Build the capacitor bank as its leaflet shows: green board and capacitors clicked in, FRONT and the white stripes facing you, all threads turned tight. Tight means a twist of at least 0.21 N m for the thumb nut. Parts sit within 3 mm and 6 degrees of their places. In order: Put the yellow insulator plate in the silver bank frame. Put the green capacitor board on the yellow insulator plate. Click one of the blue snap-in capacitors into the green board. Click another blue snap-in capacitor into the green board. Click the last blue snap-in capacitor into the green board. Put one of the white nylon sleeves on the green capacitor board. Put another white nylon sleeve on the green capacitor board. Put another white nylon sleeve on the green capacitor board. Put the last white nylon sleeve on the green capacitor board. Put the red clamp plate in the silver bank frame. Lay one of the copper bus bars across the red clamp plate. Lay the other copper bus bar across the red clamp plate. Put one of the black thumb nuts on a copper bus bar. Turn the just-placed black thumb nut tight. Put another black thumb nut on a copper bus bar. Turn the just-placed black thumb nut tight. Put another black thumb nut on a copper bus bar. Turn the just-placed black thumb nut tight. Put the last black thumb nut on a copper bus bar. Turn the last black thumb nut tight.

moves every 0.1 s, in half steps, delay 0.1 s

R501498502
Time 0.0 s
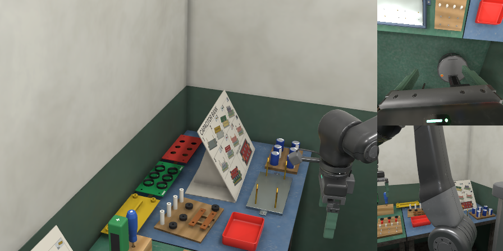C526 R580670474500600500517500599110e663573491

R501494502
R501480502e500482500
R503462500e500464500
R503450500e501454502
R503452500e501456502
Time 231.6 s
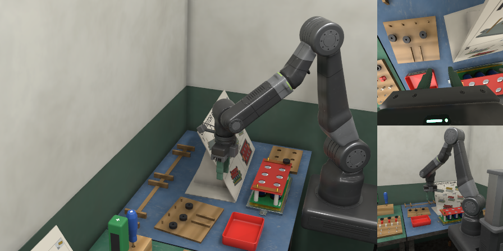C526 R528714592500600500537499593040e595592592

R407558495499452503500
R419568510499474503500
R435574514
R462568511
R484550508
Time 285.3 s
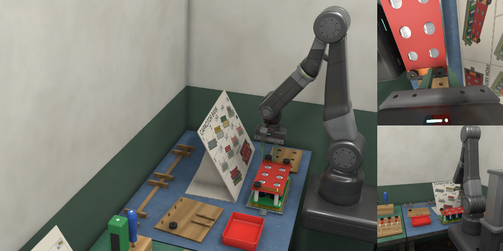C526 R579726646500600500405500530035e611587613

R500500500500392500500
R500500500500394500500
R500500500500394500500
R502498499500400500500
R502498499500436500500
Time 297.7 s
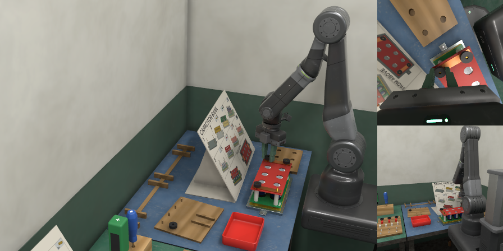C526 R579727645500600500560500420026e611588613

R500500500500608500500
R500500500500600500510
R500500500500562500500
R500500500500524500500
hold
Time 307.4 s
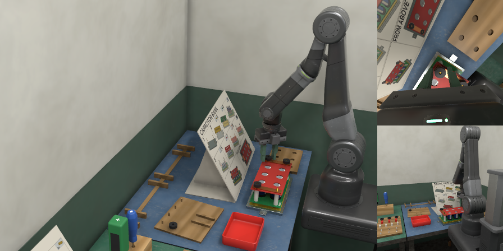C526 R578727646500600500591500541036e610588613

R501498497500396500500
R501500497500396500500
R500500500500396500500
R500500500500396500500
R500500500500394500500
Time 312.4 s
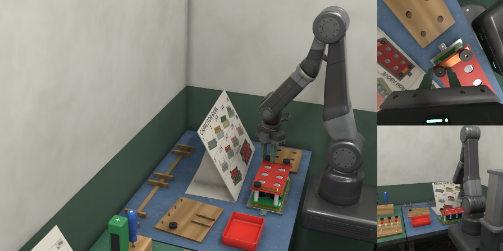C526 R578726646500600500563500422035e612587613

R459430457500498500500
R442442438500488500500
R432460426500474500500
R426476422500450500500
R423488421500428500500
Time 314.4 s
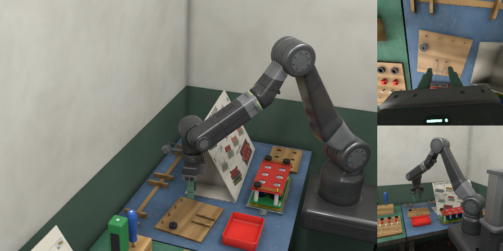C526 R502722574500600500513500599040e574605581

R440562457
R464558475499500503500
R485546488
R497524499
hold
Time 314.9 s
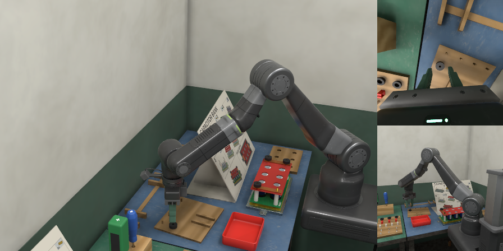C526 R489736564500600500500500600040e561620574

hold
hold
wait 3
R505496502
hold
hold
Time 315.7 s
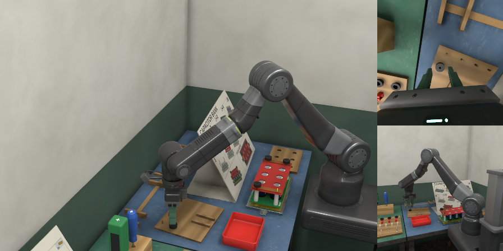C526 R489737564500600500500500600040e560620574

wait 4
R502512499
R502526499
R502534499
R503532501
R503522501
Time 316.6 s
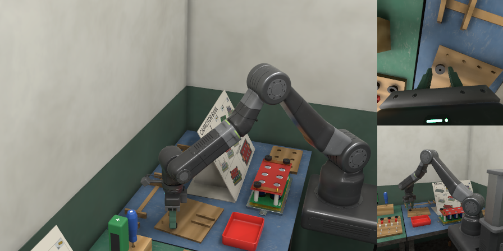C526 R489742564500600500500500600040e558622573

R503510501
R502502499
R503500501
hold
R501498502500500500460
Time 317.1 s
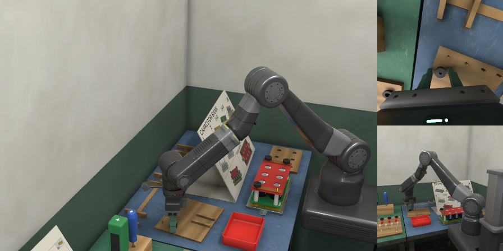C526 R489746564500600500500500600040e557624572

hold
hold
hold
hold
hold
R503482501
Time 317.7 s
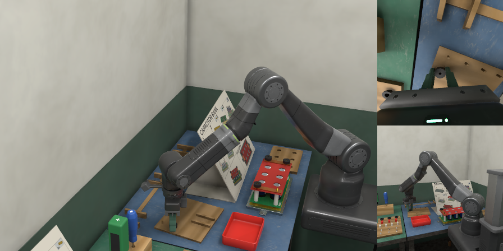C526 R489746564500600500500500600027e557624572

R505466502500496500500
R521450505500474500500
R541444513500448500500
R567446521500424500500
R587456529500406500500
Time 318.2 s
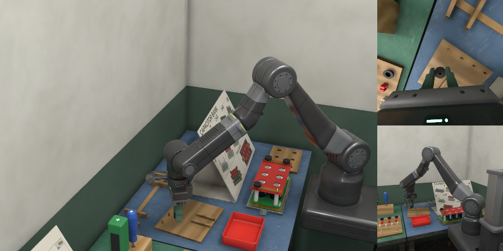C526 R495735566500600500474500597027e563617574

R596464532500396500500
R596468532500394500500
R598472531502394499500
R598474531502394499500
R599476533500394500500
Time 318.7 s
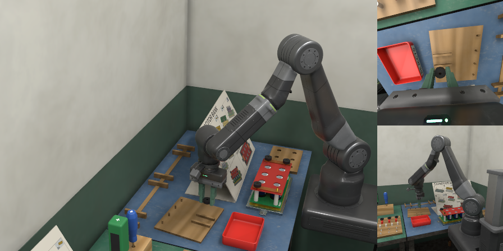C526 R520727574500600500406500535027e581601581

R599476533500396500500
R600478533502396499500
R600480533502394499500
R599482533499394498500
R599482533499394498500
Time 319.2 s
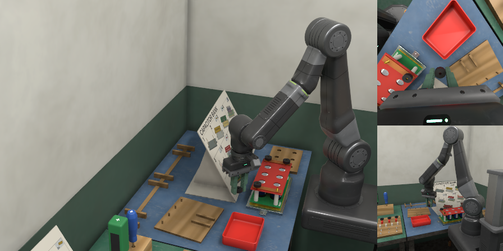C526 R546721582499600500418500443027e601591588

R600484533500394500500
R600488533500396500500
R596496532502400499500
R587502529501408497500
R562512520499432498500
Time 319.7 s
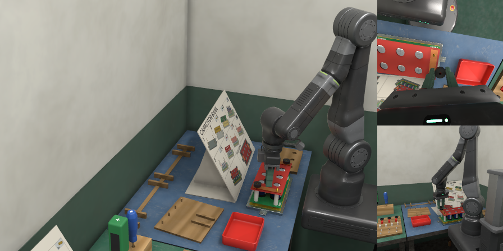C526 R572719591500600500498500400027e623585596

R536520513500458500500
R515516505500480500500
hold
hold
hold
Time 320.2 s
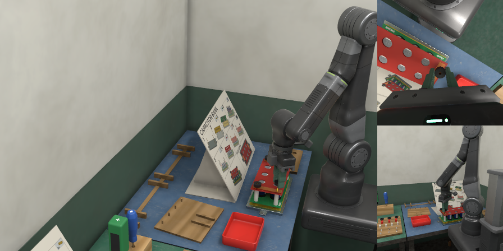C526 R579722593500600500526500403027e627584598

hold
hold
R498502501
R497502499
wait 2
R501500502
hold
R501506502
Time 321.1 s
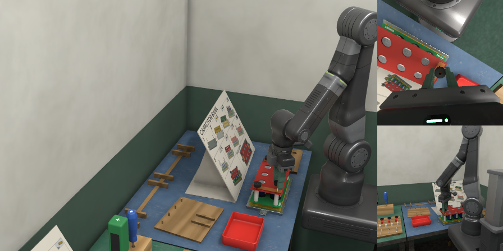C526 R578722593500600500526500403027e627584598

R501510502
R501512502
R500512500
R500516500
R500516500
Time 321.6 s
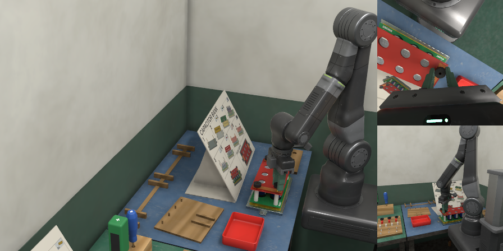C526 R578725593500600500525500403027e624585596

R500510500
hold
hold
R500504500500544500500
R500504500500588500500
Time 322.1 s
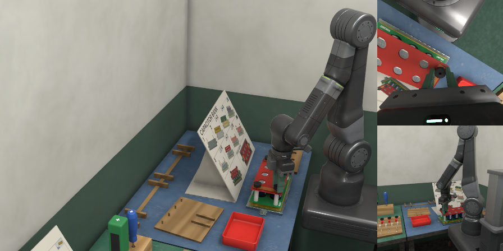C526 R579726593500600500523500403027e621585595

R500504500500606500500
R500504500500608500500
R500504500500608500500
R498504501500608500500
R498504501500608500500
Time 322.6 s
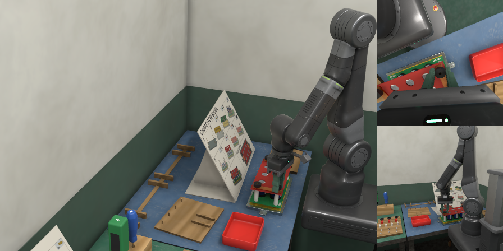C526 R578726592500600500433500425027e621585595

R498504501500608500500
R498504501500608500500
R498504501500610500500
R498504501500610500500
R498504501500608500500
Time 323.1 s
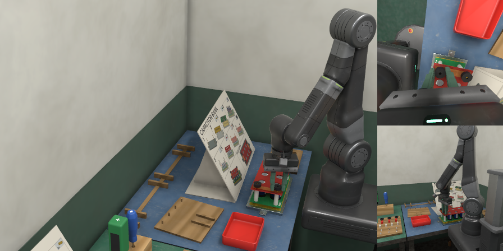C526 R578726592500600500401500514027e620585595

R499504503500608500500
R499504503500608500500
R499504503500610500500
R499504503500610500500
R499504503500608500500
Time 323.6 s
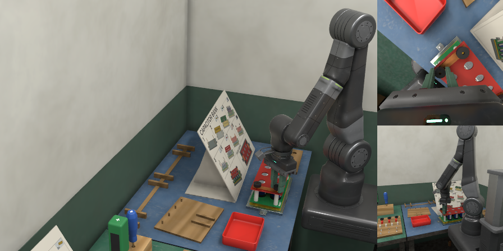C526 R578726592500600500457500590027e620585595

R499504503500608500500
R501504502500608500500
R501504502500608500500
R501504502500608500500
R501504502500610500500
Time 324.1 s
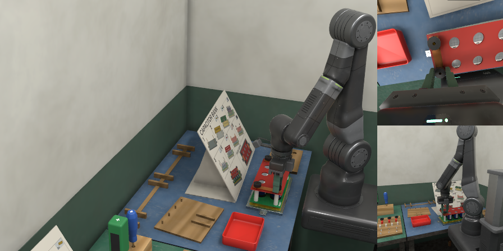C526 R578726593500600500551500586027e620585595

R501504502500610500500
R501504502500608500500
R501504502500608500500
R501504502500608500500
R501504502500608500500
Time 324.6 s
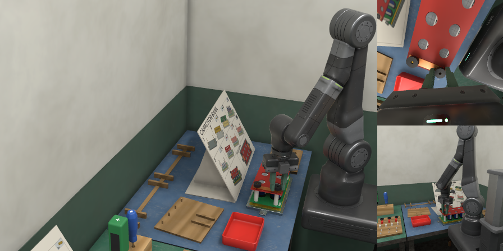C526 R578726593500600500600500505027e620585595

R500504500500608500500
R500504500500610500500
R500504500500602500510
R500504500500564500509
R500504500500526500500
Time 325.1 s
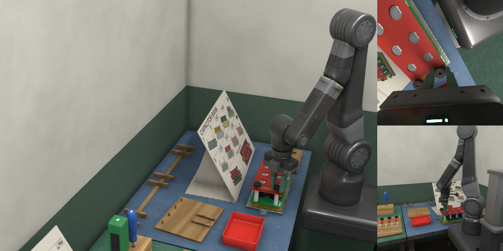C526 R578726593500600500564500423027e620585595

hold
R501500502500494500500
R501498502500456500500
R500498500500416500500
R500500500500396500500
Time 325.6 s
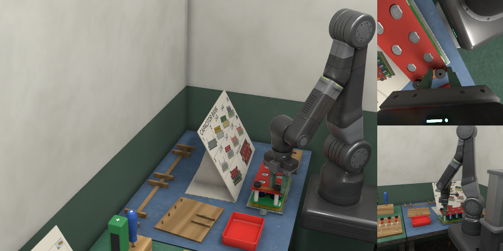C526 R578727593500600500575500434036e620585595

R500500500500394500500
R501500502500394500500
R500500500500392500500
R500500500500392500500
R500500500500394500500
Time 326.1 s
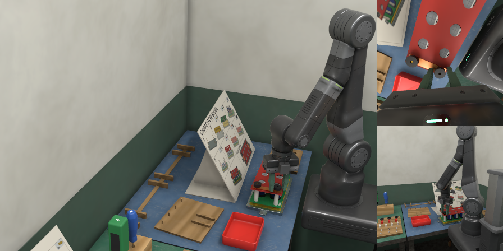C526 R578727593500600500597500526036e620585594

R501498502500394500500
R501498502500392500500
R500500500500392500500
R500500500500394500500
R500500500500394500500
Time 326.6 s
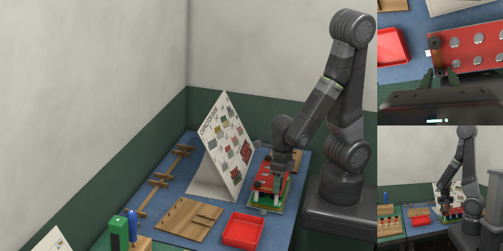C526 R578727593500600500532500595036e620585595

R501500502500394500500
R500500500500392500500
R500498500500392500500
R500498500502392499500
R501500502500394500500
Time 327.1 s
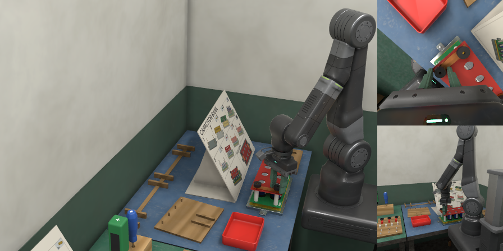C526 R578726593500600500439500579036e620585595

R500500500500394500500
R498500501500394500500
R498500501500392500500
R501500502500392500500
R500498500500392500500
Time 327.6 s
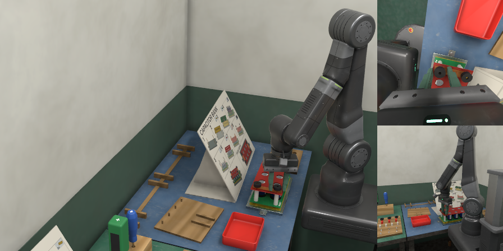C526 R578727593500600500400500493036e620585595

R500498500500394500500
R500500500500394500500
R501500502500394500500
R501500502500392500500
R500498500498392501500
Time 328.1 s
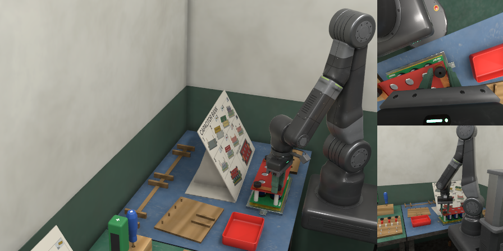C526 R578726593500600500450501413036e620585595

R500498500498394501500
R500500500500402500500
R501500502500436500500
hold
R501500502500496500500
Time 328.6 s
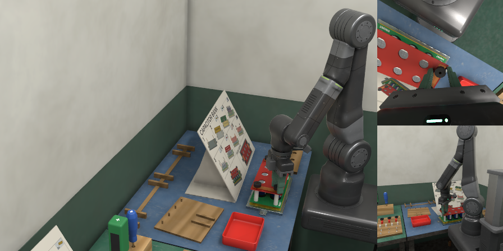C526 R578726593500600500525500403036e620585595

R500500500500500500465
hold
hold
hold
hold
hold
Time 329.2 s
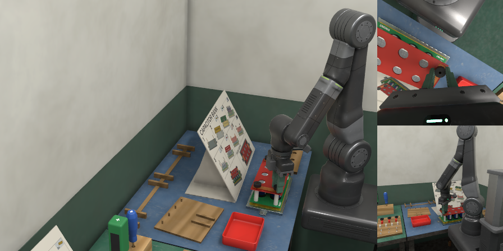C526 R578726592500600500526500403026e620585595

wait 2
R501500502500544500500
R501500502500588500500
R501500502500606500500
R501500502500606500500
R501500502500606500500
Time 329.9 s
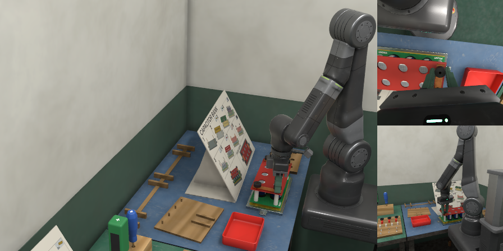C526 R578726593500600500475500403026e620585595

R500500500500608500500
R500500500500608500500
R500500500500606500500
R500500500500606500500
R500500500500608500500
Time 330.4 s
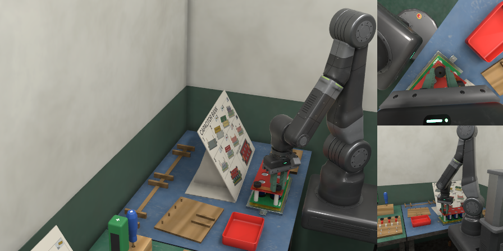C526 R578726593500600500406500466026e620585595

R500500500500608500500
R500500500500608500500
R500500500500606500500
R500500500500606500500
R498500501500608500500
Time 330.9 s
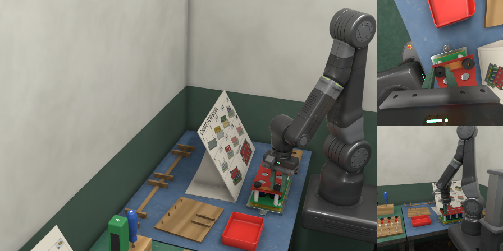C526 R578726593500600500420500560026e620585595

R498500501500608500500
R498500501500608500500
R498500501500606500500
R498500501500606500500
R498500501500608500500
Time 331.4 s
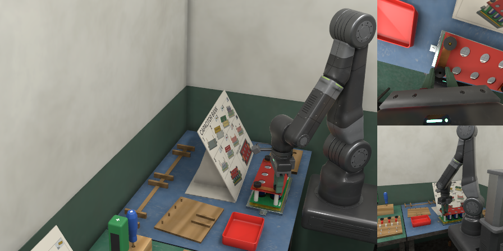C526 R578726593500600500505500600026e620585595

R498500501500608500500
R499500503500606500500
R499500503500606500500
R499500503500608500500
R499500503500608500500
